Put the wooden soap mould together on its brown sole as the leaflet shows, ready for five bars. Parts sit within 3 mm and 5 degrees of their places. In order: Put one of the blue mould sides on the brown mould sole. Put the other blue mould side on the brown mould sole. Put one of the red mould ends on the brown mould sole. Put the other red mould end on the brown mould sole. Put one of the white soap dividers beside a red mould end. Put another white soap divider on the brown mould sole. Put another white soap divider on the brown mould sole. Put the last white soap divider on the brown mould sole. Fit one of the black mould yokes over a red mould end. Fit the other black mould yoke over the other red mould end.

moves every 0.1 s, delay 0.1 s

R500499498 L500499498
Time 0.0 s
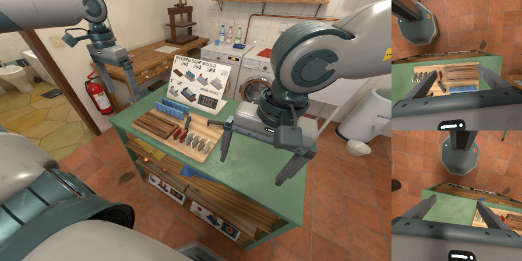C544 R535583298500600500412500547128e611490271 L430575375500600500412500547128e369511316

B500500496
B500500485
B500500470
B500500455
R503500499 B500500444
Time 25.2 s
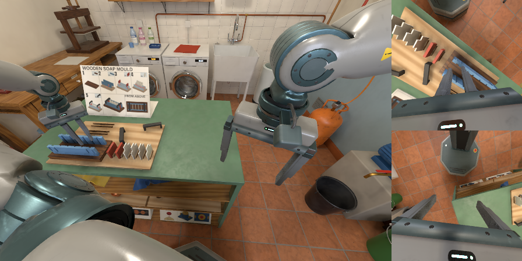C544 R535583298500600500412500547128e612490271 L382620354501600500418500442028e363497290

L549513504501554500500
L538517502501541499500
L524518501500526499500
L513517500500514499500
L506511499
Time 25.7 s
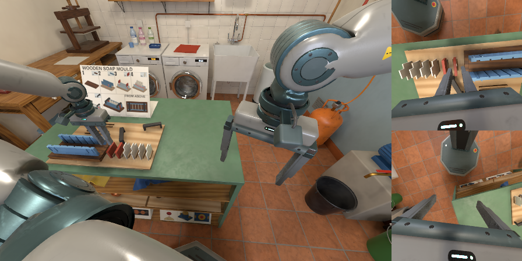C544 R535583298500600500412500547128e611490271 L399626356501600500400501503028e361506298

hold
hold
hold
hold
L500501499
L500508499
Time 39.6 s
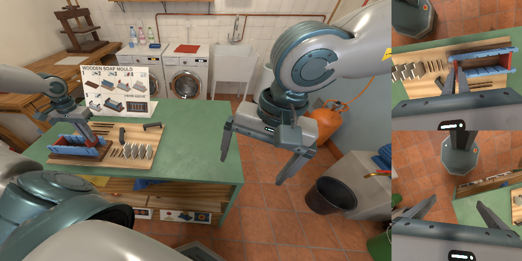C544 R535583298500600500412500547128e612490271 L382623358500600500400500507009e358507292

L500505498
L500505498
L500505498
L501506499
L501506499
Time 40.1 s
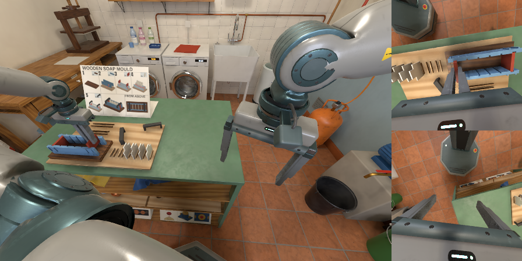C544 R535583298500600500412500547128e612490271 L382626358500600500400500507009e358509293

L501506499
L500506499
L500506499
L500506498
L500506498
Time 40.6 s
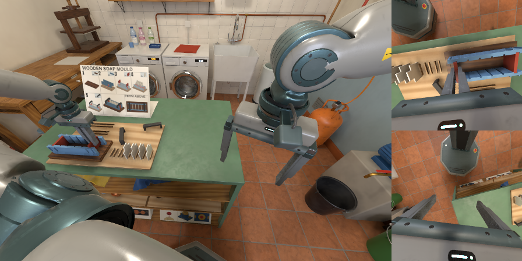C544 R535583298500600500412500547128e612490271 L382629359500600500400500507009e358510294

L501506498
L501505499
L501503499
L500501499
hold
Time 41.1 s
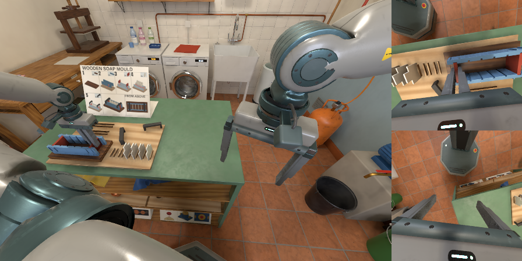C544 R535583298500600500412500547128e612490271 L382632358500600500400500507009e358512296

hold
L500500499500500500515
hold
hold
hold
L501492498
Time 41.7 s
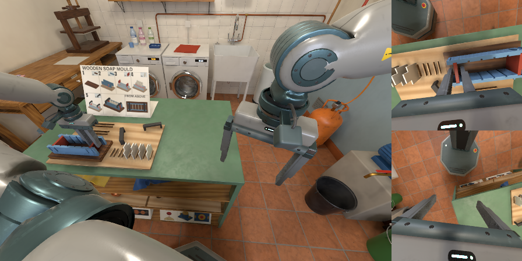C544 R535583298500600500412500547128e612490271 L382632359500600500400500507024e358512296

L501481498
L504468498
L511456497
L526456496
L544466494
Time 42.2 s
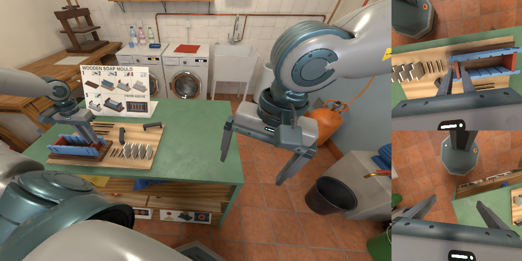C544 R535583298500600500412500547128e612490271 L383624358500600500400500507024e359508292

L560483492
L570499492e509504529
L570509492
L562514492
L548515493
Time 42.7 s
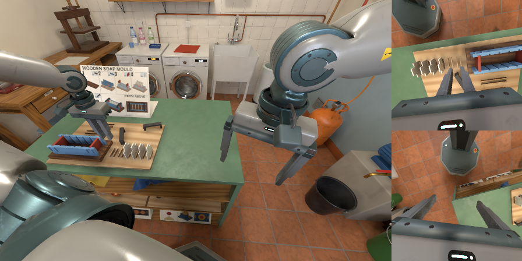C544 R535583298500600500412500547128e611490271 L406617356499600500400499507024e362505298

L532514494
L519511496
hold
hold
hold
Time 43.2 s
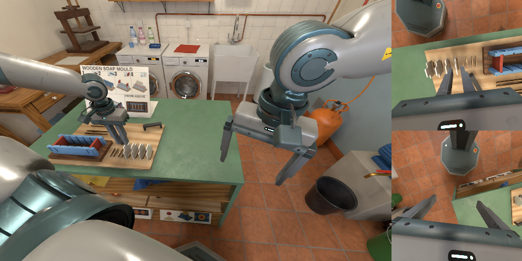C544 R535583298500600500412500547128e611490271 L419623355500600500400500507024e363512307

hold
hold
L500508499
L500515499
L500520498
L500519498
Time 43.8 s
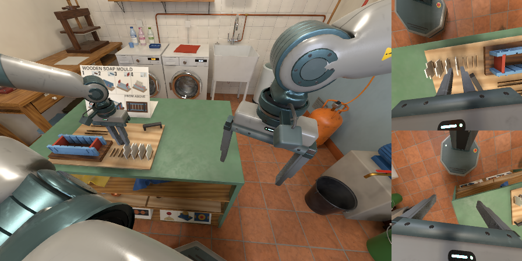C544 R535583298500600500412500547128e611490271 L419625355500600500400500507024e362514308

L500513499
hold
hold
hold
hold
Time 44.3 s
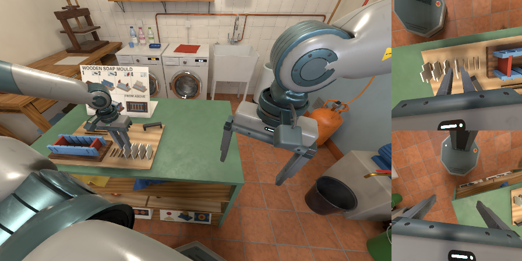C544 R535583298500600500412500547128e611490271 L419631355500600500400500507024e362518310

L500499498500500500476
hold
hold
hold
L501494499
L501487499
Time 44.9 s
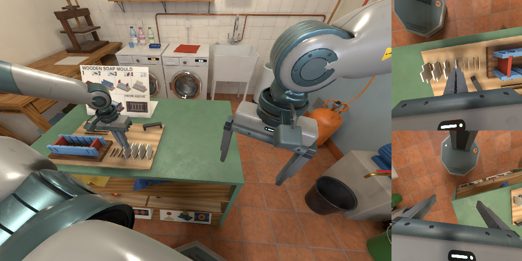C544 R535583298500600500412500547128e611490271 L419631355500600500400500507003e362518310

L496474499
L487462500
L473456501
L456458502
L442466503
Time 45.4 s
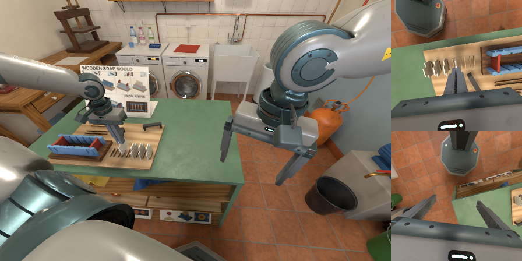C544 R535583298500600500412500547128e611490271 L416620355500600500400500507003e362509304

L432476504
L428483505
L427487505
L427489505
L426489505
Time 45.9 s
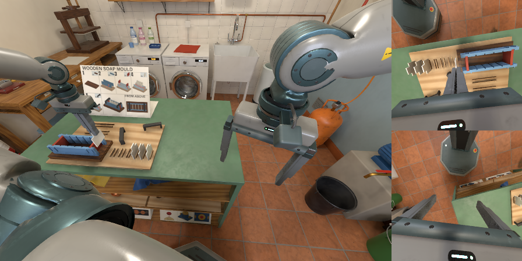C544 R535583298500600500412500547128e612490271 L389610357502600500400502507003e360502288

L426490505
L426492504
L432497504
L442503503500500502500
L458509502
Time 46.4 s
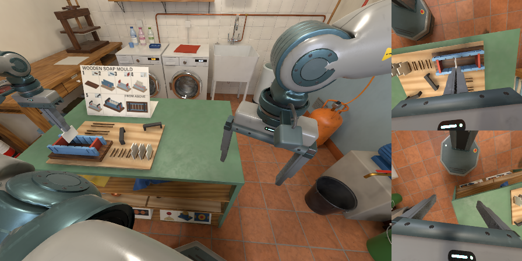C544 R535583298500600500412500547128e612490271 L359607360502600500400502507003e357505282

L474513501
L488512500
hold
hold
hold
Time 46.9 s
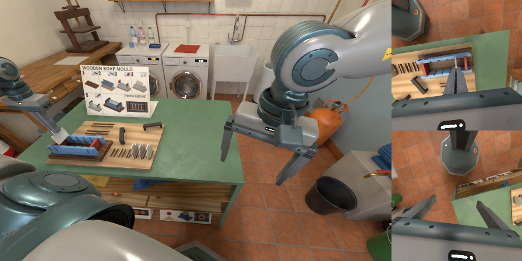C544 R535583298500600500412500547128e612490271 L347611361500600500400500507003e355510283

hold
L500500499
L500502499
L500504499
L501505498
L501505498
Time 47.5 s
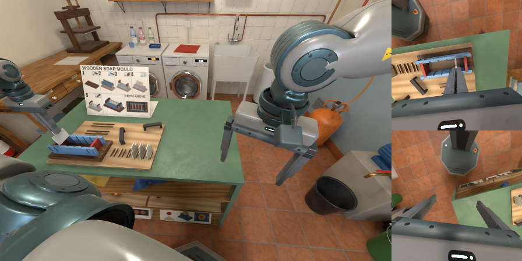C544 R535583298500600500412500547128e612490271 L347613361500600500400500507003e355510283

L501505498
L500506499
L500506499
L500506499
L501506499
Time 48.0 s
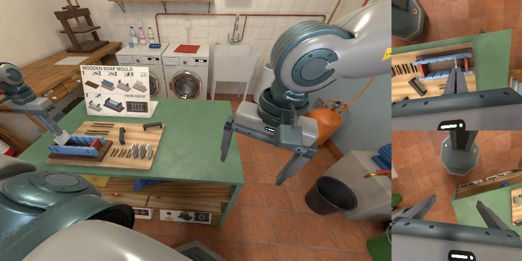C544 R535583298500600500412500547128e612490271 L347615361500600500400500507003e354511284

L501506498
L501506498
L500506498
L500506499
L500505499
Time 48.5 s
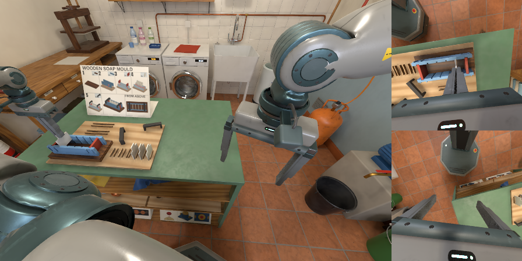C544 R535583298500600500412500547128e612490271 L347618361500600500400500507003e354512285

L501505499
L501505498
L501506498
L500506499
L500506499
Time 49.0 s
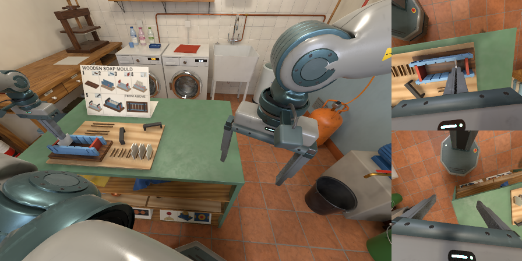C544 R535583298500600500412500547128e612490271 L347621361500600500400500507003e354513286

L500506499
L501506498
L501506498
L501506498
L500504499
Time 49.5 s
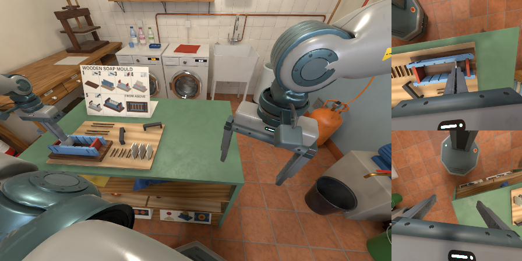C544 R535583298500600500412500547128e612490271 L347624361500600500400500507003e354515287

L500502499
hold
hold
L500500499501500500519
hold
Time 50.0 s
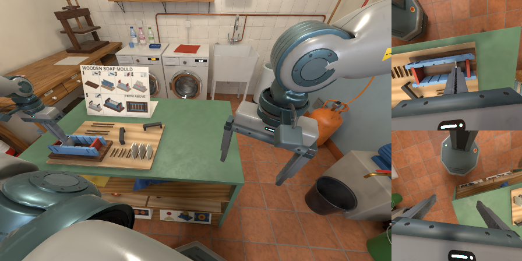C544 R535583298500600500412500547128e612490271 L347626361500600500400500507005e353515287

hold
hold
L501492498
L502482498
L510469498
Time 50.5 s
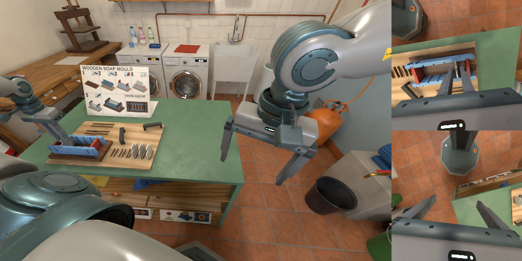C544 R535583298500600500412500547128e612490271 L347625361500600500400500507022e353515287

L524460497e508477493
L542461495e510474494
L560472493
L572486492
L577497492
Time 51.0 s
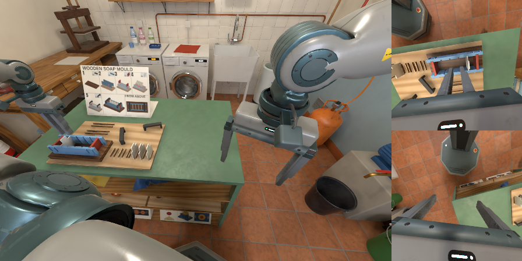C544 R535583298500600500412500547128e612490271 L362612360499600501400499507022e356506283

L578502492
L578505492
L579505492
L579505492
L579506492
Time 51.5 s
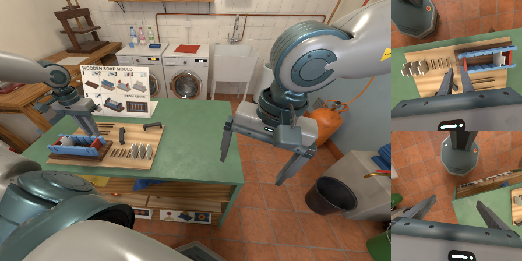C544 R535583298500600500412500547128e612490271 L394613357499600501400499507022e360503290

L579508491
L572512492
L562516493e507532544
L545519495
L528519496
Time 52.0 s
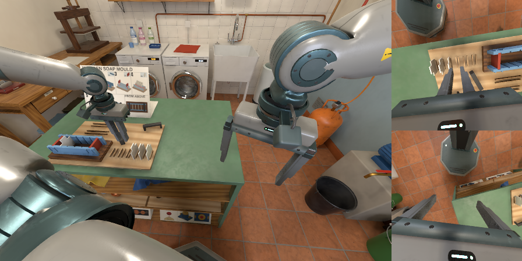C544 R535583298500600500412500547128e611490271 L423618354499600500400499507022e363511306

L514515497
L506508498
L503503499500500499500
hold
hold
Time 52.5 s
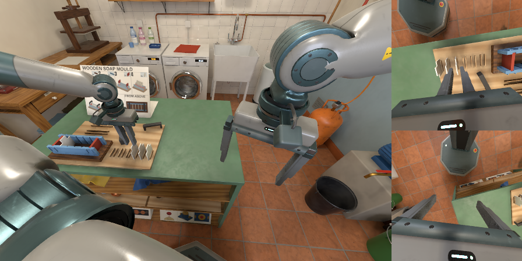C544 R535583298500600500412500547128e611490271 L428623354500600500400500507022e364518313

hold
L500507498
L500515498
L500520498
L500519499
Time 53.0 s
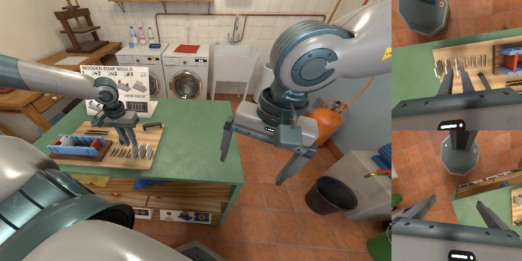C544 R535583298500600500412500547128e611490271 L428626354500600500400500507022e363519314

L500512499
L500506498
hold
hold
hold
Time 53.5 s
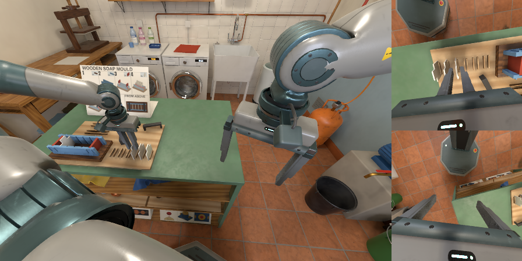C544 R535583298500600500412500547128e611490271 L428631354500600500400500507022e363524316

hold
L500498499500500500478
hold
hold
hold
L500495499
